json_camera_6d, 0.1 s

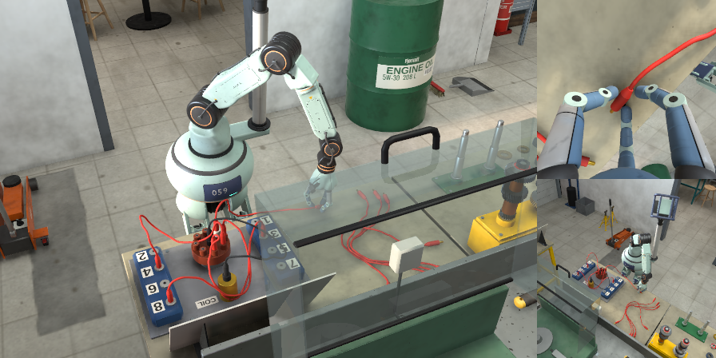R 180 93 1957, -10 83 55, -46 -52 72, 29, tips 0 -22 146, 19 11 147, -21 12 146. Base. Camera 1280, -3 -80 -60
{"arm": {"position": [0.180, 0.093, 1.957], "rotation": [-0.884, 0.179, -0.431, -0.456, -0.525, 0.718], "gripper": 0.029, "thumb": [0.000, -0.022, 0.146], "index": [0.019, 0.011, 0.147], "middle": [-0.021, 0.012, 0.146]}, "base": [0.000, 0.000, 0.000]}

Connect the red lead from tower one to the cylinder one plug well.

{"arm": {"position": [0.180, 0.091, 1.955], "rotation": [-0.884, 0.175, -0.433, -0.456, -0.524, 0.719], "gripper": 0.022, "thumb": [0.000, -0.018, 0.146], "index": [0.015, 0.008, 0.147], "middle": [-0.017, 0.010, 0.146]}, "base": [0.000, 0.000, 0.000]}
